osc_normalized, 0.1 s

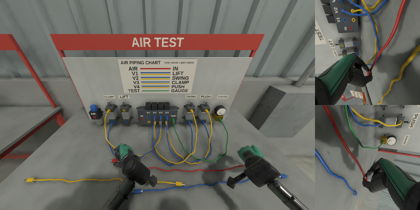R 368 -439 917, 0 -77 -64, 100 5 -7, 2, tips 15 34 124, 16 57 126, 7 43 68, -10 40 61, -21 40 55. L 387 189 908, 5 76 -64, -99 10 5, 2, tips 15 -35 124, 16 -59 125, 7 -44 69, -10 -40 61, -21 -40 55. Base. Head 0 30. Camera 115 0 1395, 84 0 -54, 0 -100 0

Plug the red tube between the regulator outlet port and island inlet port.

[0.049, 0.074, 0.112, 0.000, 0.050, 0.077, 0.99, 0.008, 0.011, -0.005, 0.004, -0.011, 0.000, 0.000, 0.000, -0.006, 0.000, 0.000, 0.000, 0.000, 0.000, 0.000, 0.045, 0.023, 0.106, 0.005, 0.031, -0.080, 1.00, -0.002, -0.006, -0.005, 0.000, 0.000, 0.000, 0.000, 0.000, 0.000, 0.000, -0.007, -0.009, 0.000, -0.003, -0.007, 0.000, 0.000, 0.000, 0.000, 0.000]
